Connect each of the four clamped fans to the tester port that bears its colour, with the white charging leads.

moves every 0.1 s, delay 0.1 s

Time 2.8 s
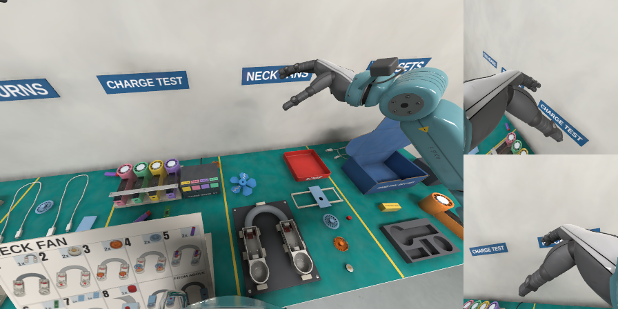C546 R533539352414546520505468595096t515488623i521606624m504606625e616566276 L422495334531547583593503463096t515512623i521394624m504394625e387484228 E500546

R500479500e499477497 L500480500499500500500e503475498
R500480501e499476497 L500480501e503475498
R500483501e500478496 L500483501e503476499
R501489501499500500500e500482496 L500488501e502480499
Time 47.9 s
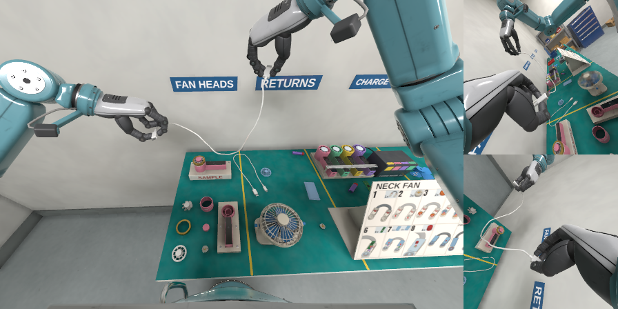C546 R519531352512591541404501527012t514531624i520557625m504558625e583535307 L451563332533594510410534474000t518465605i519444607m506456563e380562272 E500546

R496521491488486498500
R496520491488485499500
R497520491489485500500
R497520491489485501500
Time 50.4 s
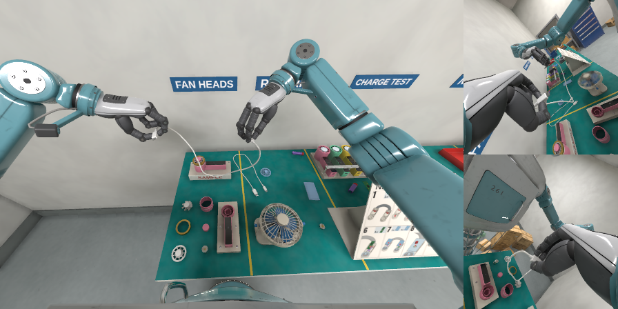C546 R512563333473594479426466442012t514531624i520557625m504558625e575554307 L452563332533594510410535474000t518465605i519444607m506456563e380562273 E500546

B500481502
B500476502
B501471503
B501466503
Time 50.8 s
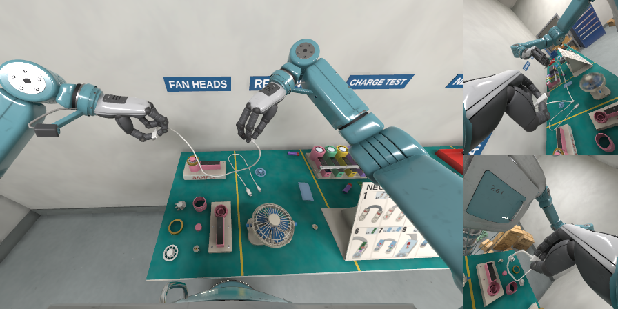C546 R512563333473594479426466442012t514531624i520557625m504558625e574554307 L452563332533594510410535474000t518465605i519444607m506455563e379562273 E500546

Rt502521493i500486494 B501461504
B500457504
B500452505
B501448505
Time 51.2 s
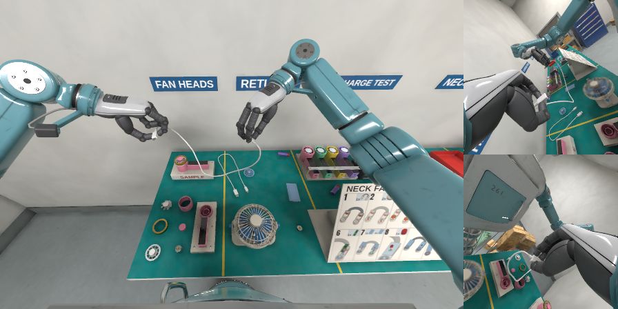C546 R512563333473594479426466442012t514531624i522557625m504558625e576554307 L452563332533594510410535474000t518465605i519444607m506455563e381562273 E500546

B501445506
B501442506
B501438506
B501435507
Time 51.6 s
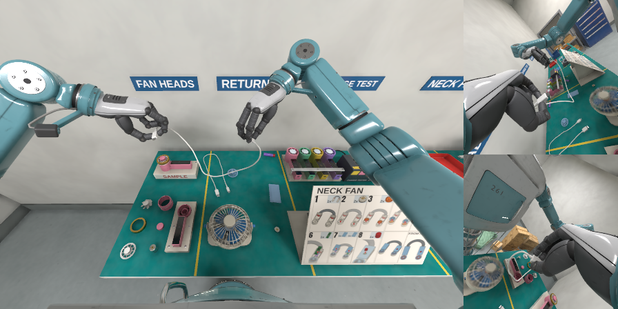C546 R512563333473594479426466442012t514531624i522557625m504558625e572554307 L452563332533594510410535474000t518465605i519444607m506456563e377562273 E500546

B501433507
B501431507
B501429507
B502428507
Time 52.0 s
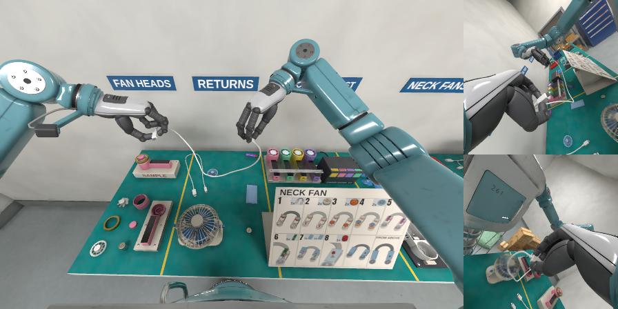C546 R512563333473594479426466442012t514531624i522557625m504558625e572554307 L452563332533594510410534474000t518465605i519444607m506456563e377562273 E500546

B502428507
B501427508
B501427508
B501427507
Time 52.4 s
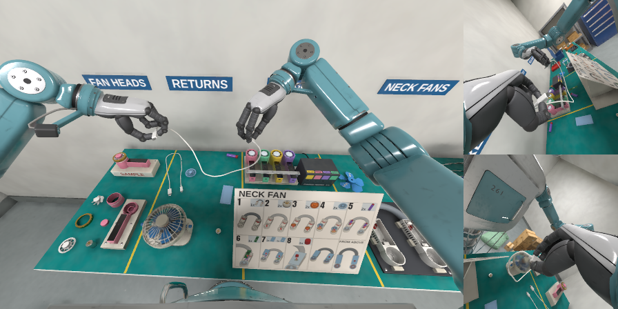C546 R512563333473594479426466442012t514531624i522557625m504558625e572554307 L451563332533594510410534474000t518465605i519444607m506456563e376562273 E500546

B501428507
B501430507
B502431507
B502433507
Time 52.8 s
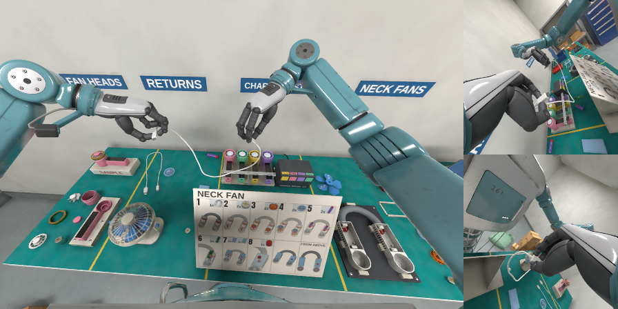C546 R512563333473594479426466442012t514531624i522557625m504558625e576554307 L451563332533594510410534474000t518465605i519444607m506456563e380562273 E500546

Rt503522493i498487495 B501436507
B500439506
B501441506
B501445505
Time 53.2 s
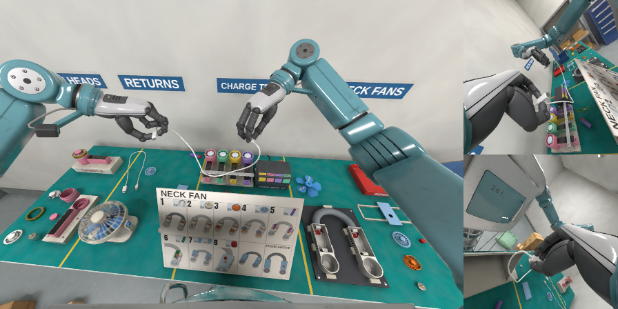C546 R512563333473594479426466442012t514531625i521557625m504558625e576554307 L451563332533594510410534474000t518465605i519444607m506456563e380562273 E500546

B501449505
B501453505
B501457505
B500461504
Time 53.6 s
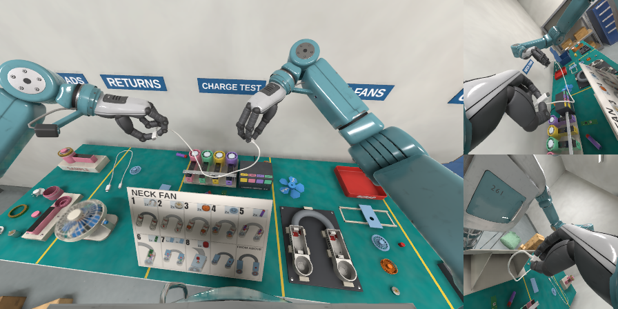C546 R512563333473594479426466442012t514531625i520557625m504558625e573554307 L451563332533594510410534474000t518465605i519444607m506455563e378562273 E500546

B500466503
B500471503
B500477502
B500482502
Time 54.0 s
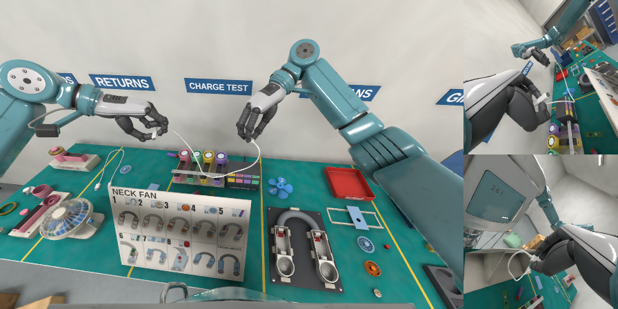C546 R512563333473594479426466442012t514531625i520557625m504558625e575554307 L451563332533594510410534474000t518465605i519444607m506456563e380562272 E500546

B501487501
B501492501
hold
hold
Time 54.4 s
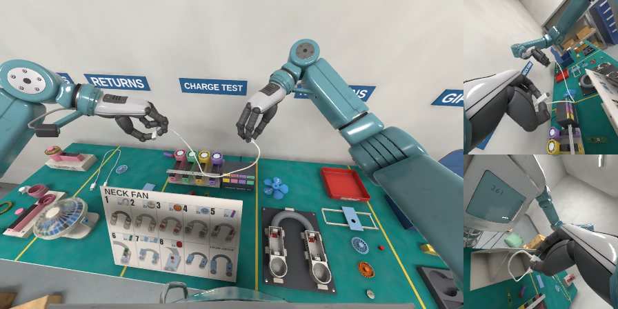C546 R512563333473594479426466442012t514531625i520557625m504558625e575554307 L451563332533594510410534474000t518465605i519444607m506455563e380562272 E500546

hold
hold
hold
hold
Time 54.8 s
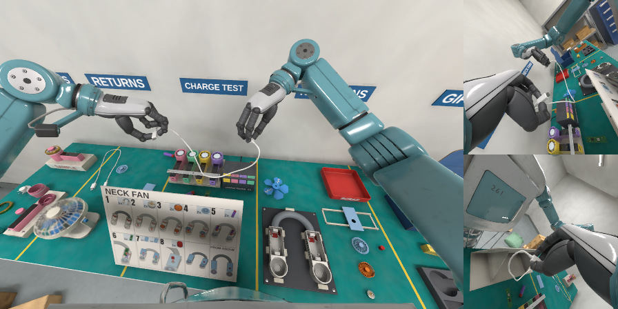C546 R512563333473594479426466442012t514531625i520557625m504558625e575554307 L451563332533594510410534474000t518465605i519444607m506455563e380562272 E500546

hold
hold
R500506500e493513501 L500506500t502487494i503514491e503511502
R500515501e487529501 L500514501e506524505
R500522501e486538502 L500522501e506532505
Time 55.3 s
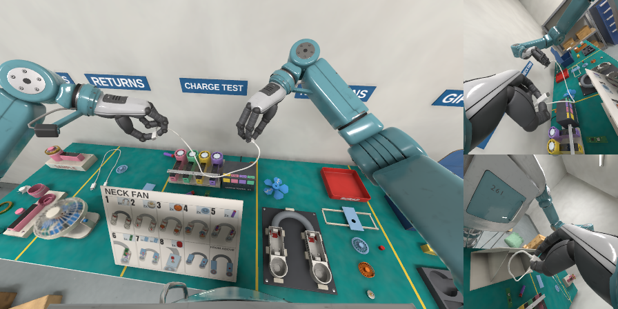C546 R512564333473594479426466442012t514531625i520557625m504558625e573559307 L451564332533594510410534474000t518465606i519444607m506455563e381565273 E500546

R500524501e488537502 L500524501e505532505
R500522500e490534502 L500522500e504530504
R500516499e491528503 L500516499e503525506
R500507499e493517503 L500508499e502516505
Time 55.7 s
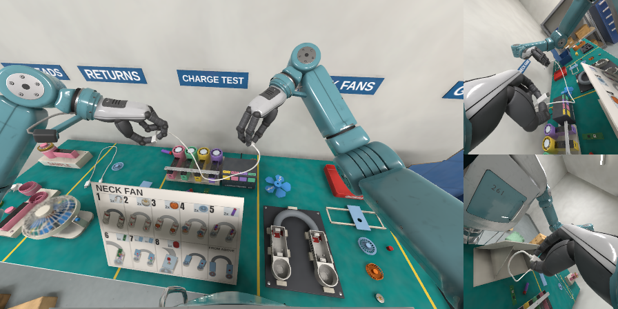C546 R512564331473594479426466442012t514531625i520557625m504558625e569564305 L451564330533594510410534474000t518465606i519444607m506455563e383569272 E500546

Re496506501 Le502506503
hold
hold
L500501500
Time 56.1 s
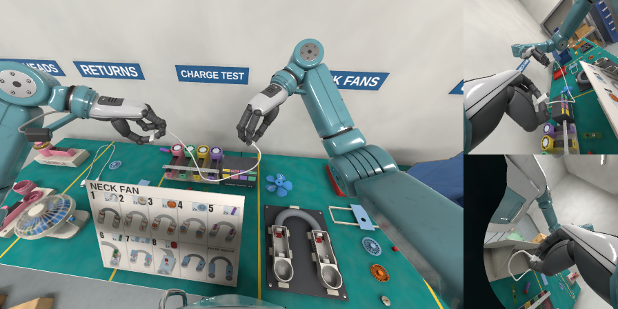C546 R512563330473594479426466442012t514531625i520557625m504558625e567563305 L451563329533594510410534474000t518465606i519444607m506455563e384568272 E500546

hold
hold
hold
Le493490496
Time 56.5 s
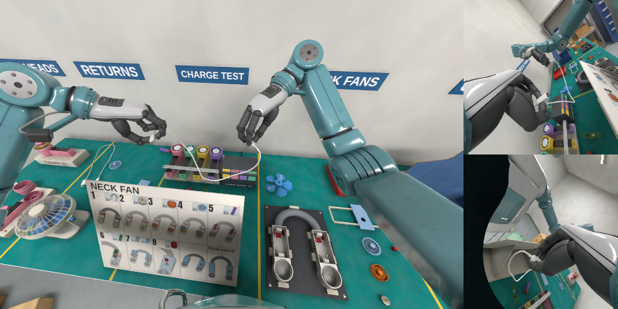C546 R512563330473594479426466442012t514531625i520557625m504558625e567563305 L452563329533594510410534474000t518465606i519444607m506455563e384568272 E500546

Le484477492
Le482472491
Le484473491
R500500500 Le487473492
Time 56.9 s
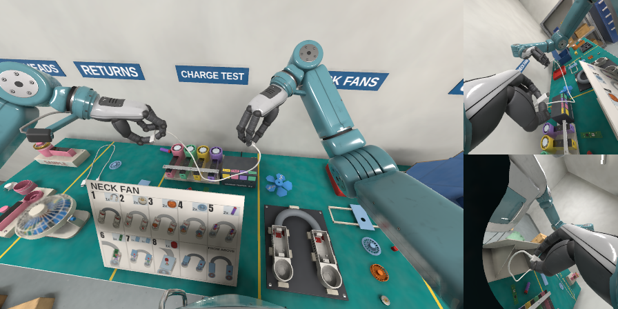C546 R512563330473594479426466442012t514531625i520557625m504558625e568563305 L452563329533594510410534474000t518465606i519444607m506455563e377558269 E500546

Le489474493
Le491476493
Le493478494
Le495479496
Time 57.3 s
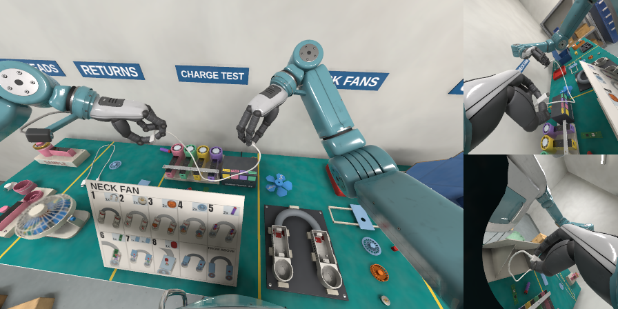C546 R512563330473594479426466442012t514531625i520557625m504558625e568563305 L452563329533594510410534474000t518465606i519444607m506455563e373547266 E500546

Le496482496
Le498482498
Le497481496
Le498482497
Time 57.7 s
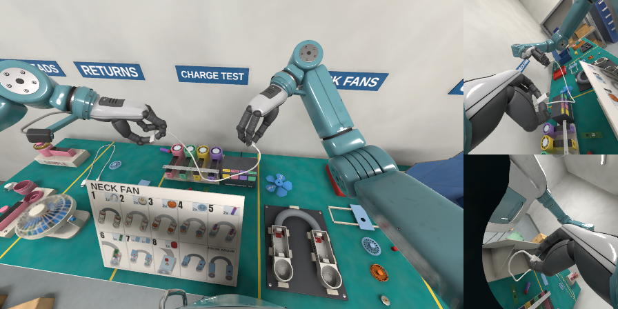C546 R512563330473594479426466442012t514531625i520557625m504558625e568563305 L452563329533594510410534474000t518465606i519444607m506455563e372539265 E500546

Le499485498
Le500484499
Le499484497
Re500499500 Le500483498
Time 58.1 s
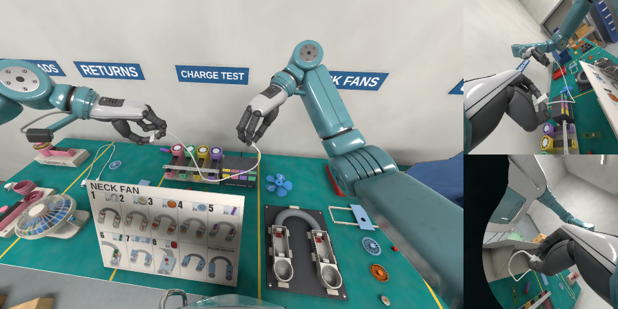C546 R512563330473594479426466442012t514531625i520557625m504558625e568563305 L452563329533594510410534474000t518465606i519444607m506455563e372533264 E500546

Re500500501 Le501483498
Le502485499
hold
hold
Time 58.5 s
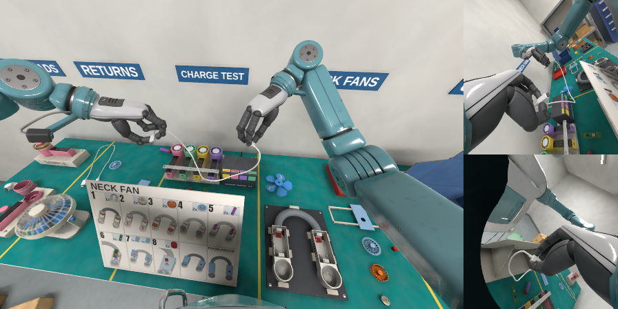C546 R512563330473594479426466442012t514531625i520557625m504558625e568563305 L452563329533594510410534474000t518465606i519444607m506455563e372527263 E500546

hold
hold
R500504503500503500500 L501500501500497500500
R500508505500507500500e510505497 L501499502499493501500
R501513508500512501500e518507495 L502498503498488501500
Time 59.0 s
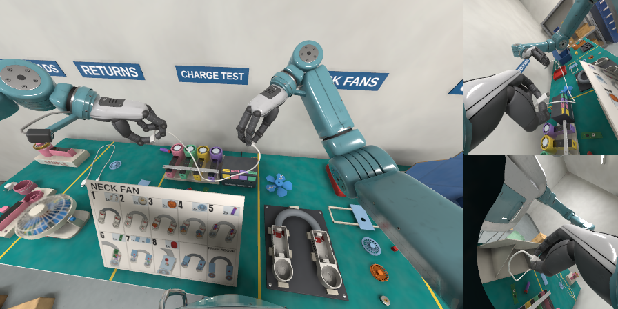C546 R512564331472594480424466444012t514531625i520557625m504558625e569564304 L452563329533594510410534472000t518465606i519444607m506455563e372527262 E500546

R502516511500515501500t501521493i500486494m500493497e523509492 L504498504498485501500
R501519513500518501500e523511491 L505498505499483500500
R500521514499519501500e520515489 L505498506499481500500
R501521515499519502500 L505497506498481501500
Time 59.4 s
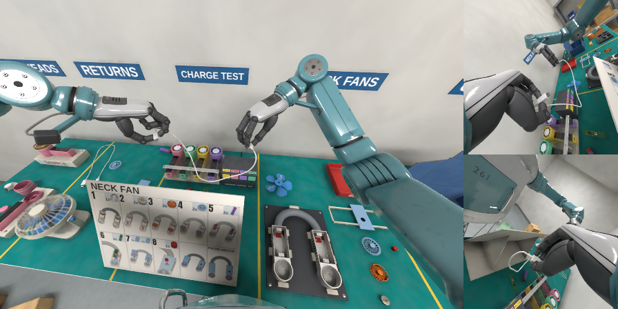C546 R512571336468594487414465463012t514531625i522557625m503558625e578569300 L453562331529595515419532451000t518465606i519444607m506455563e372523260 E500546

R501521515500519502500 L505497505497481501500
R501521514500519501500 L505498505497481501500e504488503
R501521514500519501500 L504498505498480501500e505490505
R500520514500519501500 L504498506498480501500
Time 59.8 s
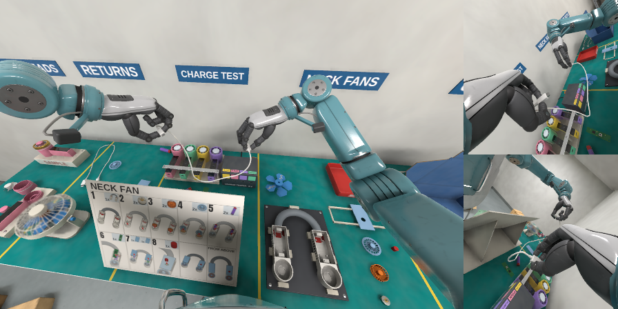C546 R512580342463593495408463489012t513531625i522557625m503558625e583576295 L455561334522596519435529430000t518465606i519444607m506455563e373518262 E500546

R500521514500519501500t503522493 L505497507498481501500
R500521514501519501500 L505497507498481501500
R500521514501519501500 L505497507498480501500
R500520514501519501500 L505498506498480500500
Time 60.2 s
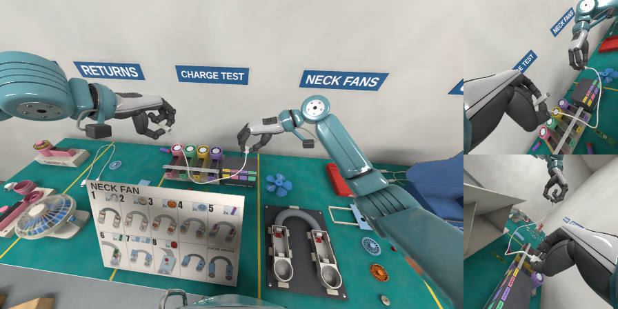C546 R512590350462592508409461518012t514531625i522557625m503558625e586583289 L457560337514597521460525412000t518465606i519444607m506455563e378513267 E500546

R500521514501519501500 L505498506498481500500
R500521514501519501500 L505498506498481501500
R500521514500519502500 L505498506498481501500e523481517
R500521514500519502500 L505497507498481501500
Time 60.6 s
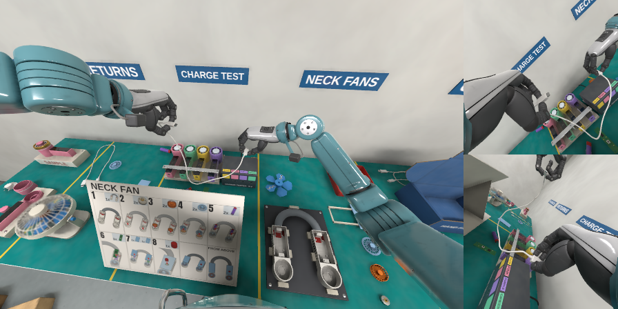C546 R512598355464592517417460539012t514531625i522557625m503558625e586589283 L458560339508597521483523404000t518465606i519444607m506455563e386507274 E500546

R499521513501519501500 L504497507498480501500
R499519512501518500500 L505498506498481501500
R500517511501516500500 L505498506497481501500
R500512509501512501500 L505498506497481501500
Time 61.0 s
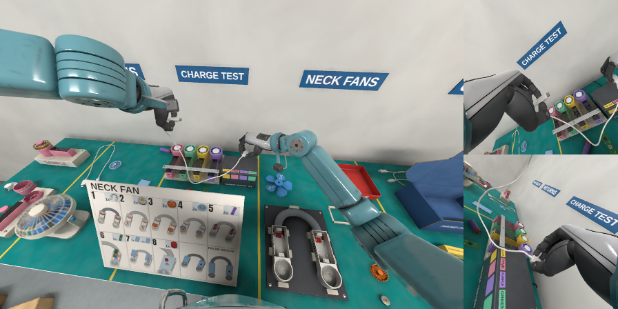C546 R512606361468591527431459559012t514531625i522557625m503558625e582595279 L460558342501598520510520402000t518465606i519444607m506455563e397501281 E500546

R500508506501508501500t504522493 L505499506498481502500
R500505503500504500500 L505500506498481502500e531489513
L505502506498481501500e530491512
L504505506498481501500
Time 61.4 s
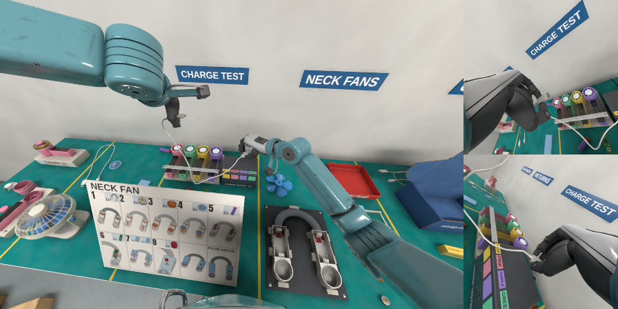C546 R512610363471591530438458566012t514531625i522557625m503558625e580597277 L462558345494599515540516410000t518465606i519444607m506455563e409496287 E500546

L503509506498481501500
L503513506498481500500
L503517505498481500500
L503521504498482500500
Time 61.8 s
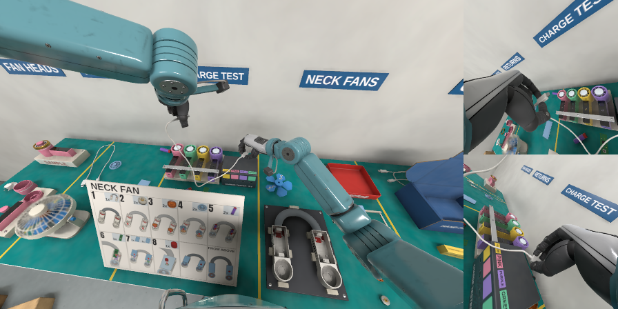C546 R512610364471591530438458566012t514531625i522557625m503558625e580597277 L463563347491599510561514422000t518465606i519444607m506455563e420499294 E500546

L503526503499482500500
L502532503499481500500e524518515
L502538502499481499500e523520514
L501542502499481498500
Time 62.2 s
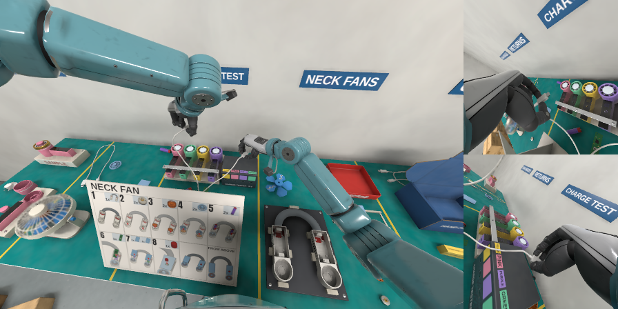C546 R512610364471591530437458566012t514531625i522557625m503558625e580597277 L464575348489599505580512442000t518465606i519444607m506455563e430506300 E500546

L501546501499481498500
L499550499499481499500
L498552497499482499500
L495552493499483498500
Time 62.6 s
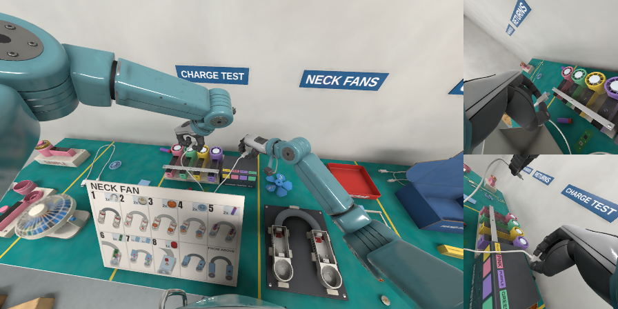C546 R512610363471591530437458566012t514531625i522557625m503558625e580597277 L464598347491600500595509469000t518465606i519444607m506455563e437521306 E500546

L493552489499485498500
L490552485500487499500e497539504
L488550484500488499500
L489546487500491499500e492538499
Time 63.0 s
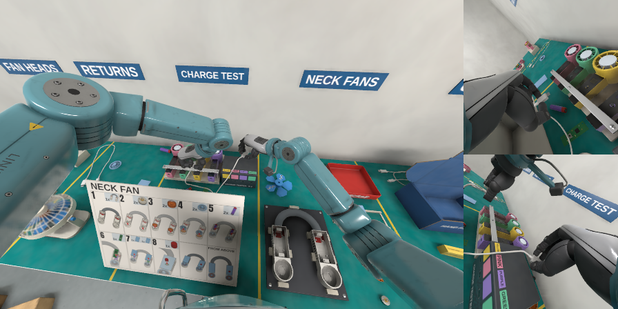C546 R512610363471591530437458566012t514531625i522557625m503558625e580597277 L461617342493600497599507487000t518465606i519444607m506455563e436537308 E500546

L492542493500494499500e496537498
L497537499500496499500e502534497
L499530504e506529497
L501523506e507522496
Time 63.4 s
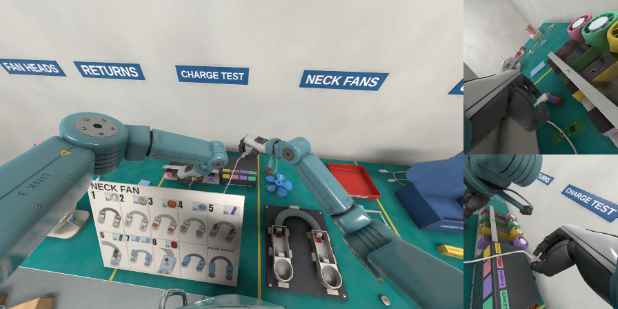C546 R512610363471591530437458566012t514531625i522557625m503558625e580597277 L458634340494600496600506496000t518465606i519444607m506455563e436552306 E500546

L501518505
L501510503
hold
Rt504523492i498487495
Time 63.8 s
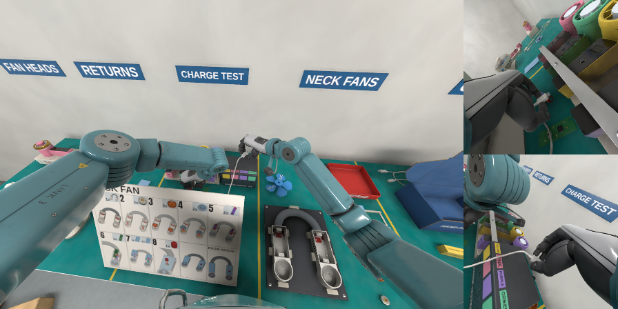C546 R512610364471591530437458566012t514531625i522557625m503558625e580597277 L458641342494600496600506496000t518465606i519444607m506455563e438556306 E500546

hold
L500500501t504484492i504516488
L500500503503501499500t504482491i504518487
L501501506505501498500t504481490i505519486e494503499
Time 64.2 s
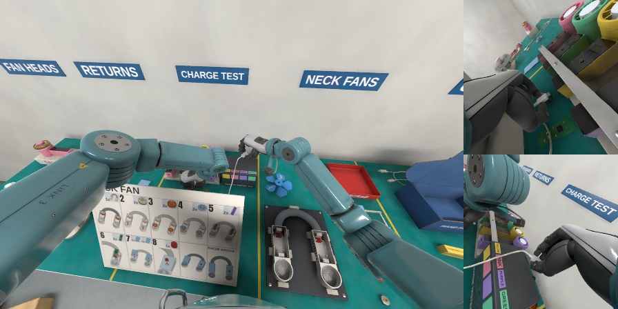C546 R512610364471591530437458566012t515531625i520558625m503558625e580597277 L459641342494600497600505496000t519465606i519444607m506455563e438556306 E500546

L502501508504501498500i504519487e496505499
L501501508503501499500e500505499
Le500503499
L500500501
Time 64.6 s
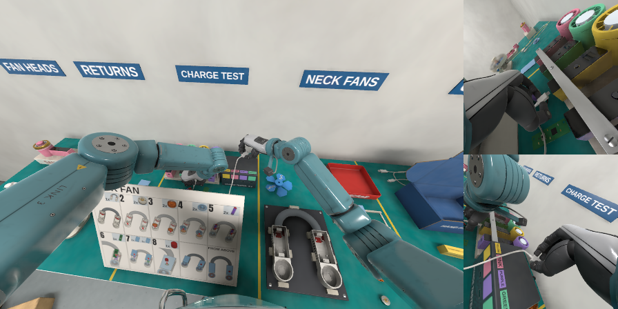C546 R512610364471591530437458566012t515531625i520558625m503558625e580597277 L459641346497600503600504494000t520465606i519445607m506455563e437558305 E500546

hold
hold
L500500500499503499500
L500500500498505499500
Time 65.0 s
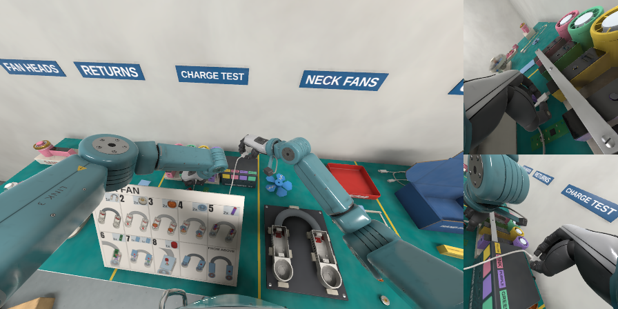C546 R512610364471591530437458566012t515531625i520558625m503558625e580597277 L459641346497600503600503493000t520465606i519445607m506455563e436558305 E500546

L499500499498506498500
Rt502522493 L499500499499506498500
Lt501480489
hold
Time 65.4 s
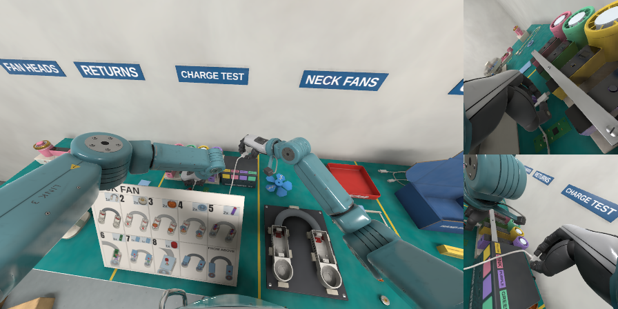C546 R512610364471591530437458566012t514531625i520558625m503558625e580597277 L459641345499600501599501485000t520465606i519445607m506455563e434557305 E500546

hold
L501500502
L501500504500501500500
L501501505
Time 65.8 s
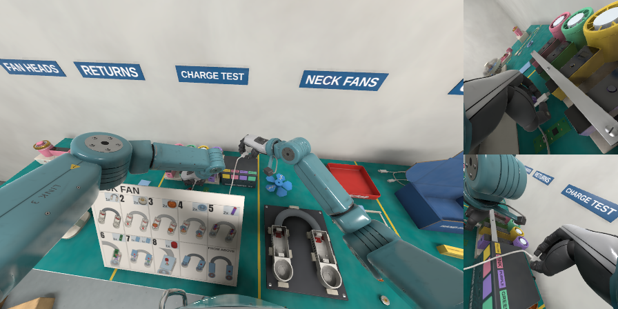C546 R512610364471591530437458566012t514531625i520558625m503558625e580597277 L459641346499600501599501484000t519465606i519445607m506455563e434557305 E500546

L500501505
L500500504
L501499505
hold
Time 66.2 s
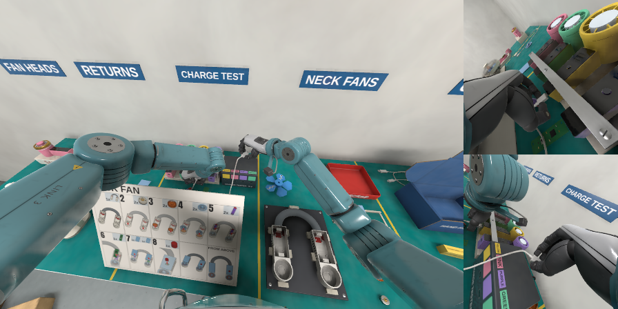C546 R512610364471591530437458566012t514531625i520558625m503558625e580597277 L459641348499600501599501484000t518465606i519444607m506455563e435557305 E500546

hold
hold
L502499505
L502499506
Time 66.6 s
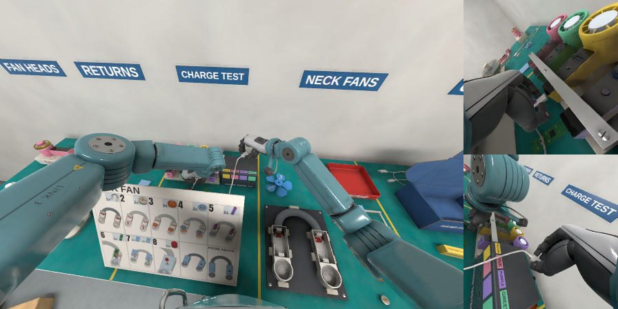C546 R512610364471591530437458566012t514531625i520558625m503558625e580597277 L459642348499600501599501485000t517465606i519444607m506455563e436558305 E500546

L503499506
hold
L503498505
hold
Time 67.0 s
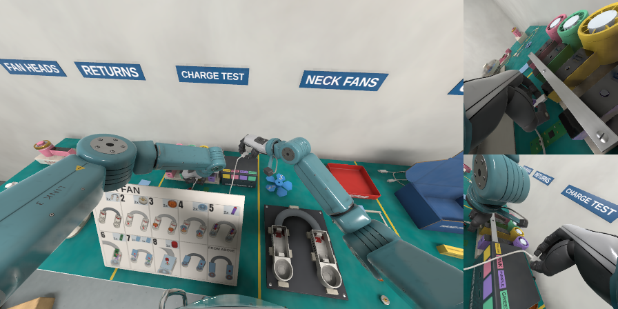C546 R512610364471591531437458566012t514531625i520558625m503558625e580597277 L459642348499600501599501485000t516464606i519444607m506455563e436558305 E500546

hold
L504497506500500501500
L505496507500500502500
hold
L503498505501501501500
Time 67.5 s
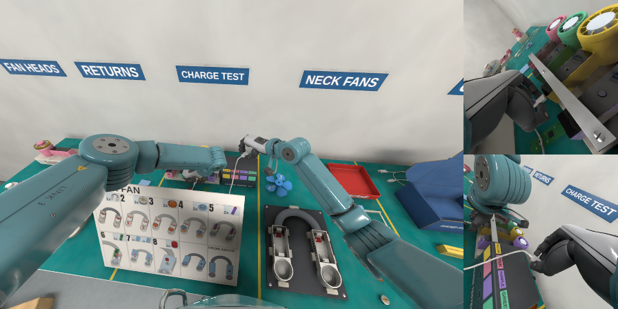C546 R512610364471591530437458566012t514531625i520558625m503558625e580597277 L460641349498600500599502485000t516464606i519444608m506455563e438558305 E500546

hold
Rt501522492
L503498505500500500500t506482491i504518487m500499499
L502499503t505486493i503515490
